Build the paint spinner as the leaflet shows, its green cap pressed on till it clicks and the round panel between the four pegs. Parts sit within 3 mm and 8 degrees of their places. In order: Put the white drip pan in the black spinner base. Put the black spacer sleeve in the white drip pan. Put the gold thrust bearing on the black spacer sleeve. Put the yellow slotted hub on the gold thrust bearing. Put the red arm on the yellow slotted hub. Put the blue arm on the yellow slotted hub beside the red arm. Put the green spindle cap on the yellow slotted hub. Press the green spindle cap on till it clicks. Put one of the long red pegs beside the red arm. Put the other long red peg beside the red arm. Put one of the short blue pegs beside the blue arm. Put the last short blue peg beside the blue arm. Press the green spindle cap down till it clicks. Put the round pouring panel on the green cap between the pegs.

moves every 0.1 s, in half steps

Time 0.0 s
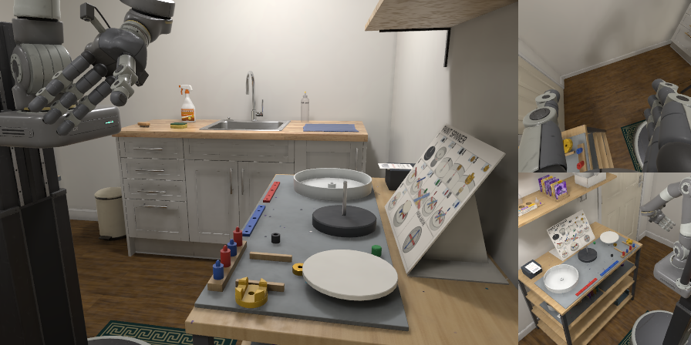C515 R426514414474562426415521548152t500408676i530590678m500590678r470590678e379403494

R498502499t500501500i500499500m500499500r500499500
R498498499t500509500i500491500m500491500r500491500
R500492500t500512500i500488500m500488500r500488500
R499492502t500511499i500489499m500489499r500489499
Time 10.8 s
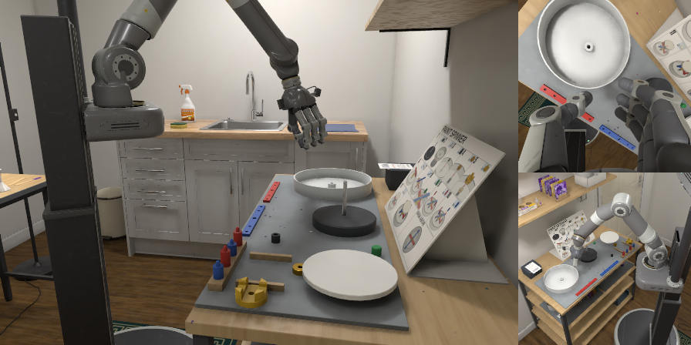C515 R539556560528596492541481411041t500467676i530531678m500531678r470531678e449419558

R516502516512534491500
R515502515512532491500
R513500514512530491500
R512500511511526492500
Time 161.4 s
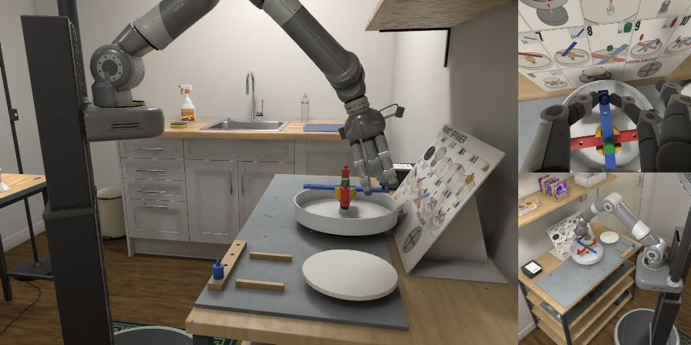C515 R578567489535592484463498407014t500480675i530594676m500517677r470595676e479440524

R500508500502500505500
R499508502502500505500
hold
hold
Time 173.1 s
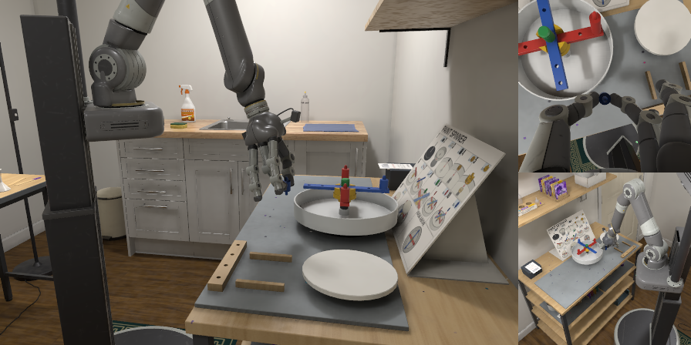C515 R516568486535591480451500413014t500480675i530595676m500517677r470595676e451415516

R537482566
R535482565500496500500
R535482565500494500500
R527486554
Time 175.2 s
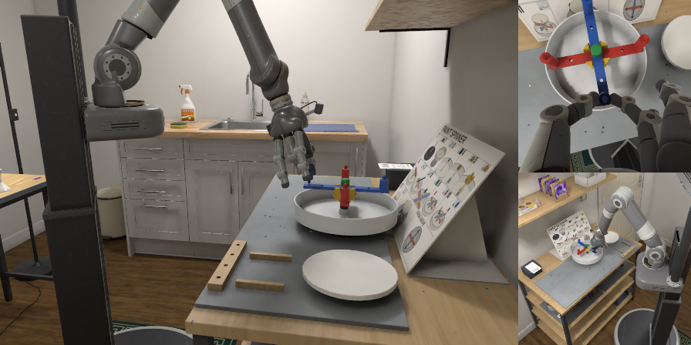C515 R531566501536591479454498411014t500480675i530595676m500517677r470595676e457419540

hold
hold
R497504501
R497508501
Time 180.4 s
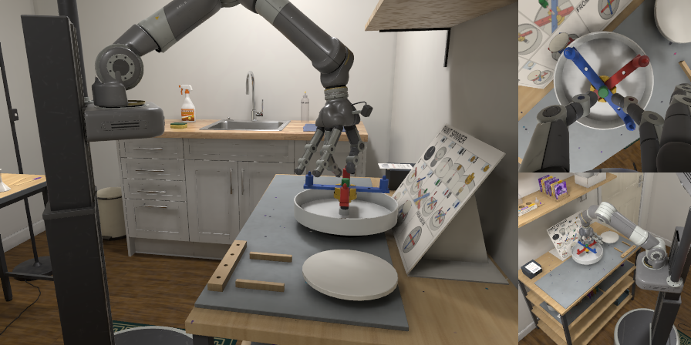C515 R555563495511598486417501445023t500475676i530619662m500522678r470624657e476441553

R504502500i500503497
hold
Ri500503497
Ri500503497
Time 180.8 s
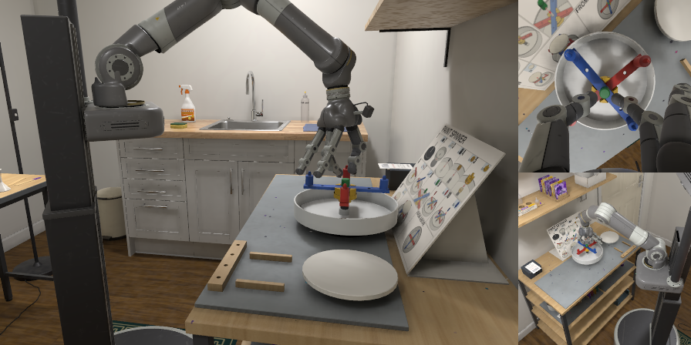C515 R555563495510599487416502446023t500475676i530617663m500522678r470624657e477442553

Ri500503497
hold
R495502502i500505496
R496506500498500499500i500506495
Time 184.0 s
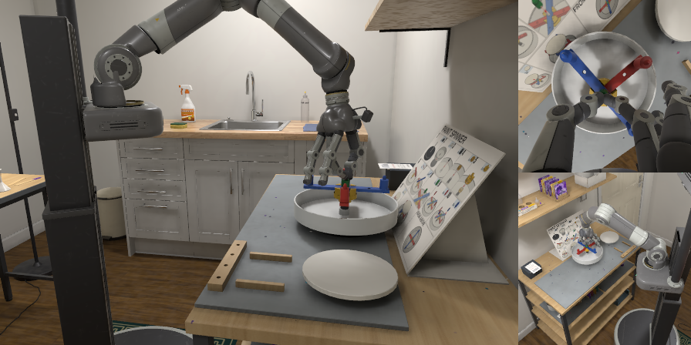C515 R555566494511598486416502446000t500488675i530606671m500505675r470605671e478444552

R497486505t500490500i500518488m500514503
R495472504t500491501i500513490m500514503r500514489
R494468503r500510492
R495480502i500505495m500504501
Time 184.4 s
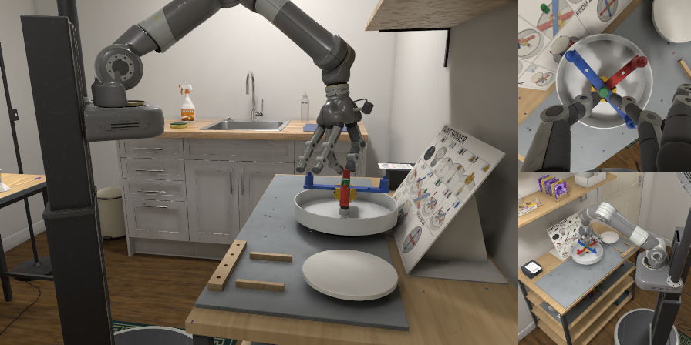C515 R555561495511598486416502446015t500480675i530621661m500518678r470621660e476441553

hold
Ri500504496
Ri500503497r500501499
Ri500503497
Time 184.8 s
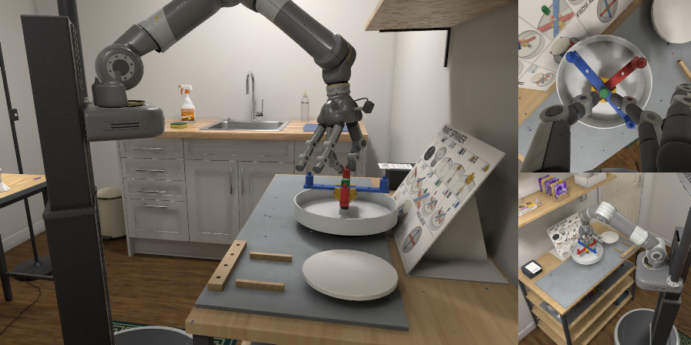C515 R555561495511598486416502446017t500479676i530620661m500520678r470624657e476440553

Rt500499500
Ri500505495m500501500
Rt500484505i500505496m500515504r500499501
Rt500452505i500506494m500541504r500497502
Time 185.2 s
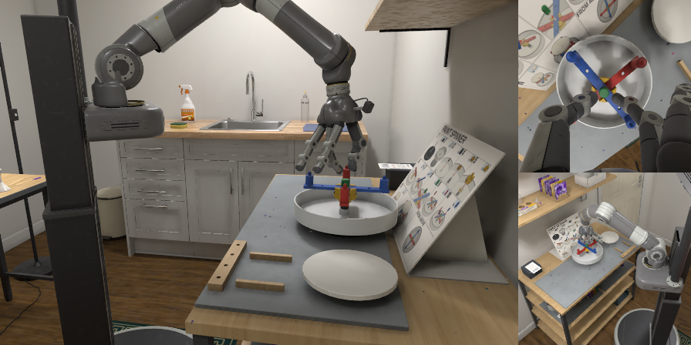C515 R555561495511598486416502446033t500471678i530620661m500528681r470624657e476440553

Rt500428495i500504496m500566497r500495503
Rt500419478i500499499m500579481r500495502
Rt500443477i500500498m500552483
Rt500466480i500500498m500532484
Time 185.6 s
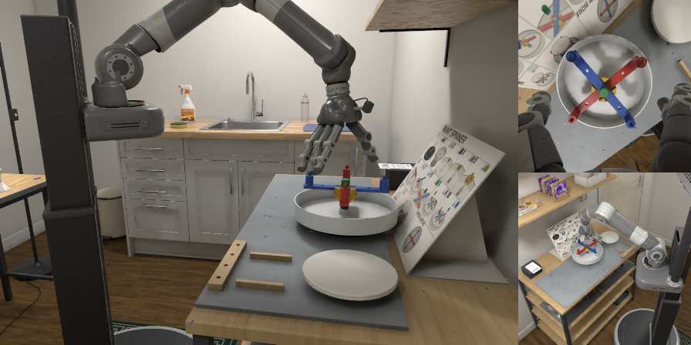C515 R555561495511598486416502446152t500391664i530618662m500607668r470617661e476440553

Ri500502496m500515490
Ri500501498
Rt500497497r500502499
Rt500500501i500499500m500500499r500499500
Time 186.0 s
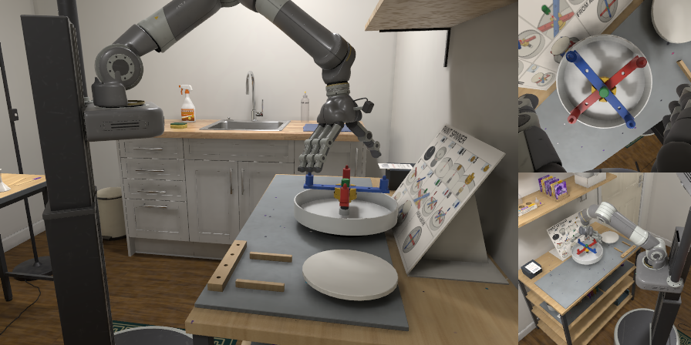C515 R555561495511598486416502446152t500382657i530619660m500618660r470618660e476441553

R496492500t500504504i500494503m500494503r500494503
R496478495t500505505i500494503m500494503
R492482473502500501500i500494503m500496502r500496502
R487498440503500504500t500504503i500499501m500499501r500499501
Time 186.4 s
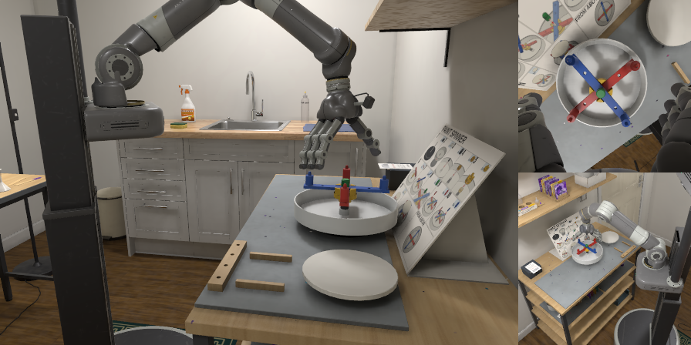C515 R554558491510599487416501446152t500386661i530612663m500612664r470611664e475439551

R484518413503500506500t500502501i500498501m500499501r500499501
R483532403503500506500
R481538403504500505500i500498501
R478538403504500505500
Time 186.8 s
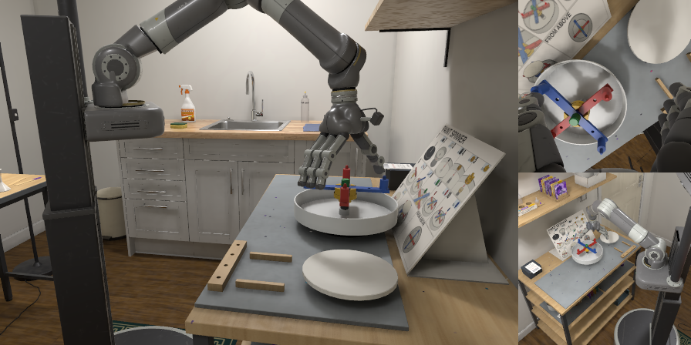C515 R551565469505599490416499446152t500388662i530611664m500611664r470611664e482444537

R477538405503500506500
R481538403503500506500
R483540403504500505500
R481540403503502504500
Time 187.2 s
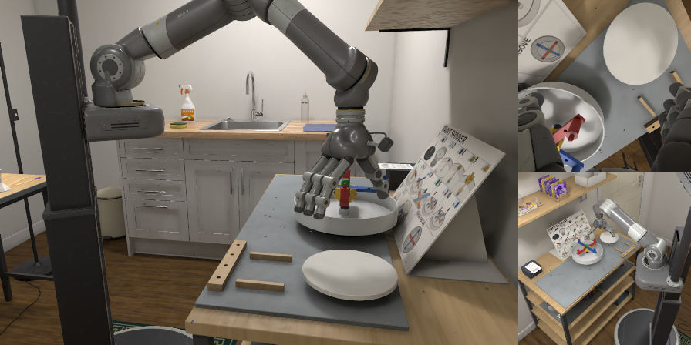C515 R547574447500600493416496446152t500388662i530611664m500611664r470611664e487454520

R480538404502500505500
R479538406502500505500
R482538408503500504500
R482538412503500504500
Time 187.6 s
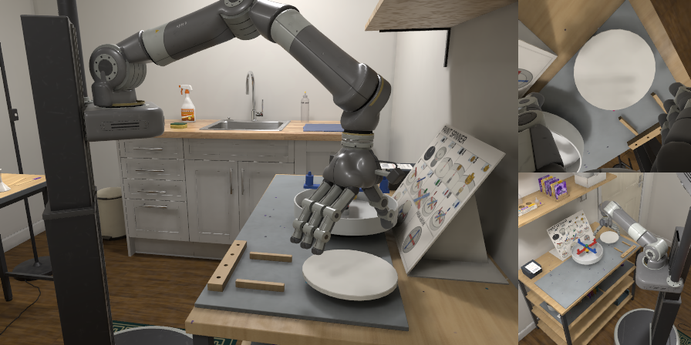C515 R543582426495600495416493446152t500388662i530611664m500611664r470611664e490467503

R485536437503500504500
R490532469
R495520493
R496508503
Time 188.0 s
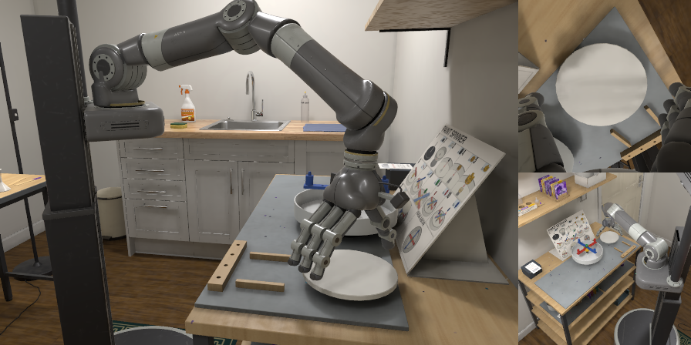C515 R542588419493600496417492445152t500388662i530611664m500611664r470611664e489476494

hold
hold
hold
hold
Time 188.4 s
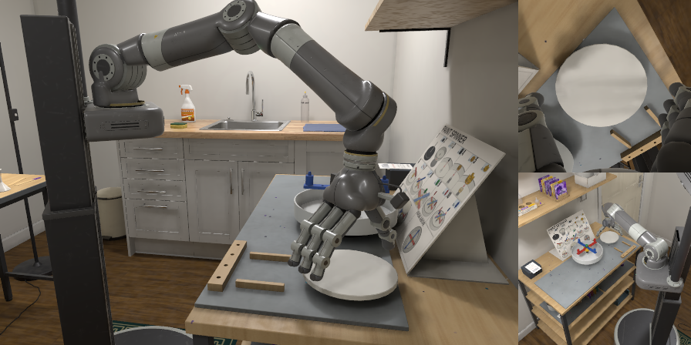C515 R542588419493600496416492446152t500388662i530611664m500611664r470611664e489476494

R498506503
R496518503
R495528502498502499500
R496532500
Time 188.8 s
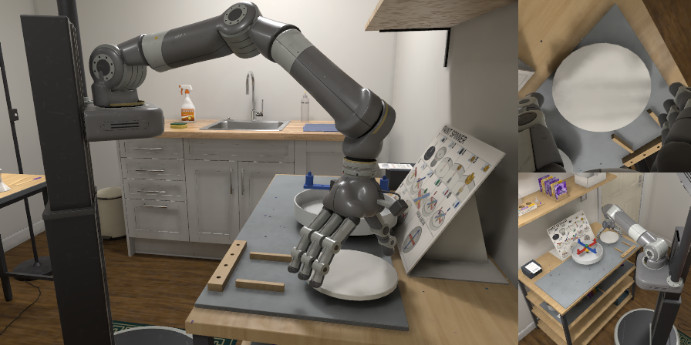C515 R542592419494600496416492446152t500388662i530611664m500611664r470611664e490478493

R496526503
R496516503
hold
R495502502
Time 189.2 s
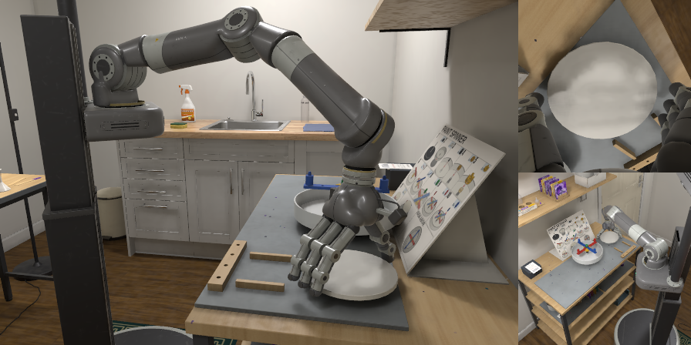C515 R542596419494600495416492446152t500388662i530611664m500611664r470611664e490480493

Rt500503503i500497503m500495504r500495504
Rt500504503i500496503m500494504
Rt500505504i500495504m500494504r500495504
Rt500505504i500495504m500495504r500494504
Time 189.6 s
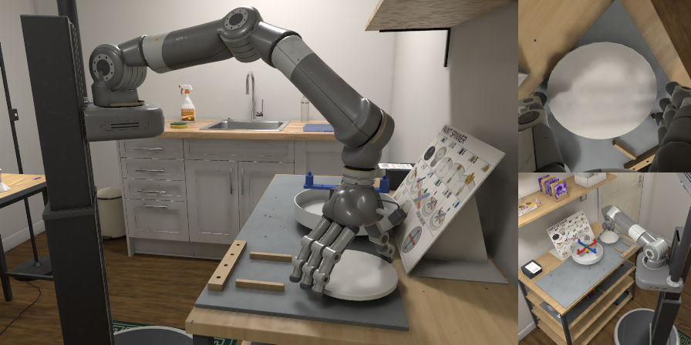C515 R542596419494600495416492446152t500391665i530607667m500606668r470606668e490480493

Rt500504503i500495504m500496503r500495504
Rt500505504i500495504m500496504r500495504
Rt500505504i500494504m500495504r500495504
Rt500505504i500494504m500494504r500494504
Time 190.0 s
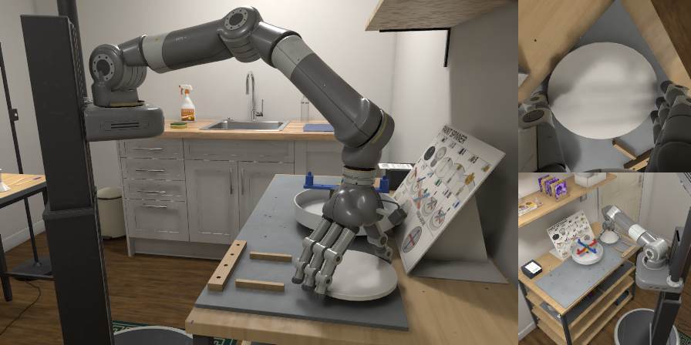C515 R542596419494600495416492446152t500395669i530600673m500601673r470600673e490480493

Rt500501500i500494503m500492504r500493504
Ri500494503m500497501r500492504
Ri500495503r500497501
Rr500499500
R498500503500500500500t500503502i500501500m500497502r500497502
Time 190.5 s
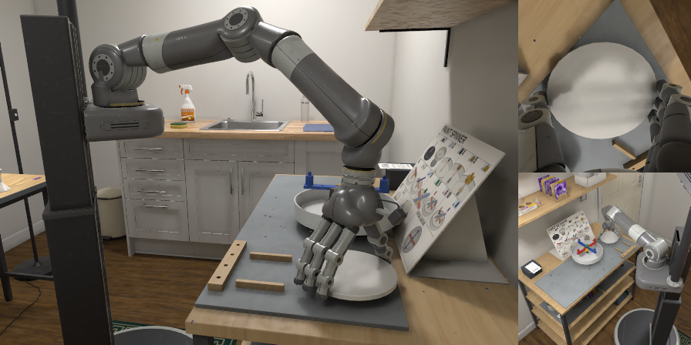C515 R541596419494600495416492446152t500395668i530595676m500599673r470595676e490480493

Rt500511506i500496501m500493504r500492504
Rt500519509i500492503m500488505r500487505
Rt500521510i500490504m500487505r500486505
Rt500522509i500489504m500486505r500485505
hold
Rt500521509
Rm500486506
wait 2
R496496503
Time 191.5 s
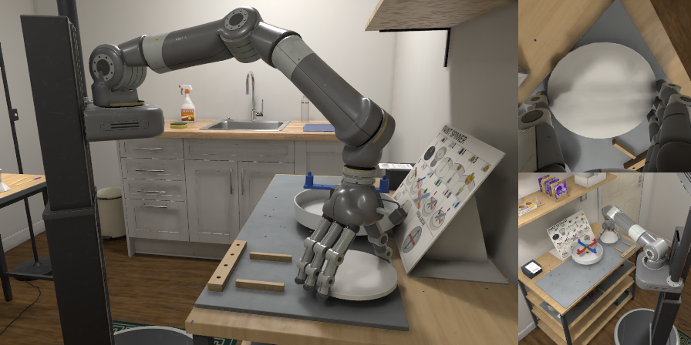C515 R542596419493600495416492446152t500398670i530593676m500598674r470593677e490481493

R496488503
R497476501
R496464500
R496446503
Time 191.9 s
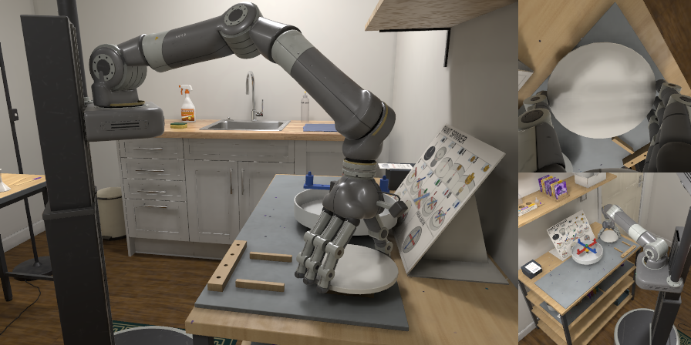C515 R541591419493600495416492446152t500398670i530593676m500598674r470593677e490477494

R498432503
R497422505
R496416507
R499416522
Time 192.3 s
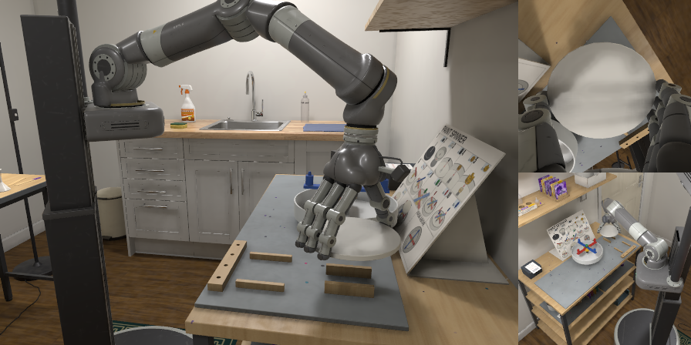C515 R542575420494600495416492446152t500398670i530593676m500598674r470593677e488467497

R501426544
R507446570
R509464592
R511480604
